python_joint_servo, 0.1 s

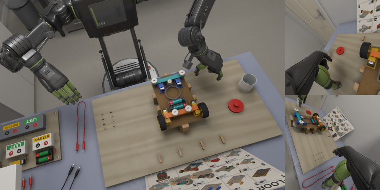R joints 82 51 -43 103 85 -95 13, 479 -227 1071, 0 0 -100, 82 57 0, 96, tips 15 -12 123, 21 106 124, 4 106 125, -13 107 122, -28 104 102. L joints 125 45 -124 94 77 -87 100, 545 336 975, -1 -1 -100, -56 -83 2, 52, tips 15 -1 124, 15 -92 125, 7 -43 74, -10 -40 66, -21 -39 60. Torso joints 328. Base. Camera 930 26 1712, -46 2 -89, 26 96 -11
right.servo_j([1.436, 0.897, -0.743, 1.800, 1.486, -1.666, 0.222])
right.gripper.move(0.096)
right.move_thumb(0.015, -0.012, 0.123)
right.move_index(0.021, 0.106, 0.124)
right.move_middle(0.004, 0.106, 0.125)
right.move_ring(-0.013, 0.107, 0.122)
right.move_little(-0.028, 0.104, 0.102)
left.servo_j([2.173, 0.787, -2.163, 1.643, 1.349, -1.512, 1.749])
left.gripper.move(0.052)
left.move_thumb(0.015, -0.001, 0.124)
left.move_index(0.015, -0.092, 0.125)
left.move_middle(0.007, -0.043, 0.074)
left.move_ring(-0.010, -0.040, 0.066)
left.move_little(-0.021, -0.039, 0.060)
torso.move(0.328)
base.move(0.000, 0.000, 0.000)

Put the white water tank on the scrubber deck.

right.servo_j([1.440, 0.896, -0.744, 1.798, 1.486, -1.669, 0.221])
left.servo_j([2.144, 0.951, -2.139, 1.606, 1.254, -1.351, 1.420])
left.gripper.move(0.051)
left.move_little(-0.021, -0.039, 0.059)
torso.move(0.327)
